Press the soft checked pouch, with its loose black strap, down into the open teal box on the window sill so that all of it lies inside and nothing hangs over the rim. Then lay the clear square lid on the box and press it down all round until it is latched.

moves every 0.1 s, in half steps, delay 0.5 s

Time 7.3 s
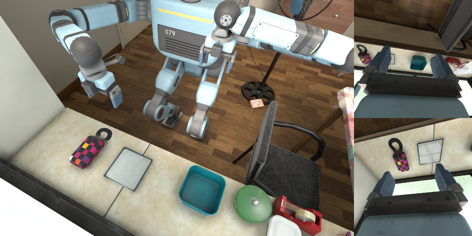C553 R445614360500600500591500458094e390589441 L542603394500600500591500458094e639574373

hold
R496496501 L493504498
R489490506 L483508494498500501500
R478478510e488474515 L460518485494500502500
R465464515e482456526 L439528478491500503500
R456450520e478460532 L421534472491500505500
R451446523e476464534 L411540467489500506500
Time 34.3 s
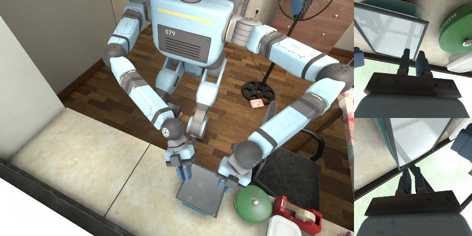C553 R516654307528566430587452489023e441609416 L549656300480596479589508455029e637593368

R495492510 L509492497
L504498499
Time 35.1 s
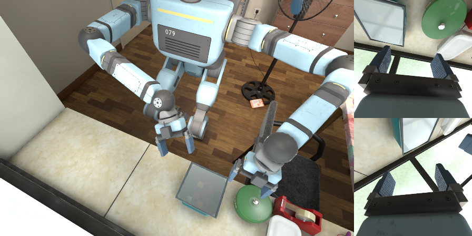C553 R508639322528566430587452489094e422596422 L562641296480596479589508455094e645589373

hold
hold
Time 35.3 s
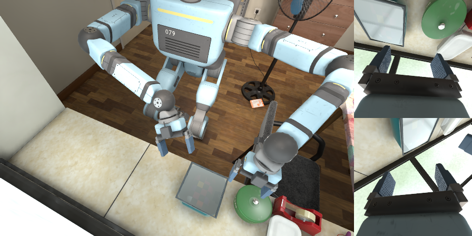C553 R508639322528566430587452489094e422596422 L562641296480596479589508455094e645589373

hold
hold
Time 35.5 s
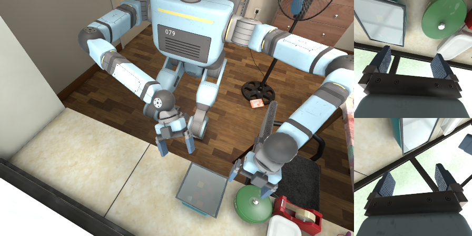C553 R508639322528566430587452489094e422596422 L562641296480596479589508455094e645589373

hold
hold
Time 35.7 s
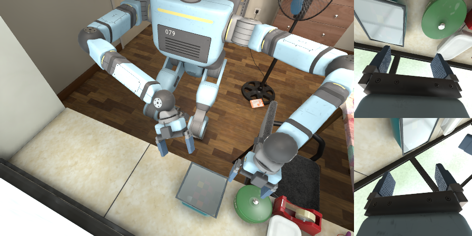C553 R508639322528566430587452489094e422596422 L562641296480596479589508455094e645589373

done
